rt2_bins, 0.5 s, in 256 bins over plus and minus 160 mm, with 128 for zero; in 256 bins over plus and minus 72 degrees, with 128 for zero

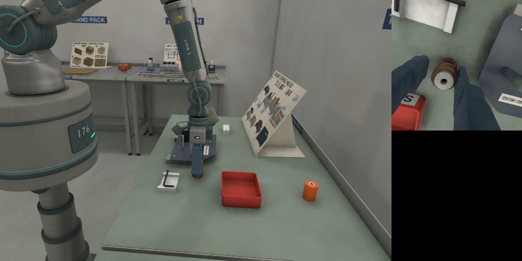R 528 46 885, 0 0 -100, -4 100 0, 46. Base. Camera 615 -716 1324, -12 92 -38, 99 13 1

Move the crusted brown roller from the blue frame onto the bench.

0 130 130 147 128 128 128 126 128 128 128
